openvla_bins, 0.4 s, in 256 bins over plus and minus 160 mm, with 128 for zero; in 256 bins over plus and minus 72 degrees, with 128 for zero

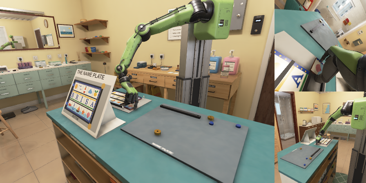R -41 82 853, -14 98 15, 71 20 -68, 34, tips 14 15 124, 15 84 126, 6 44 65, -10 42 57. Base. Camera 367, -3 -95 -32

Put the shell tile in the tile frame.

128 127 128 128 128 128 49 128 128 128 128 128 128 128 129 128 128 129 127 128 128 128
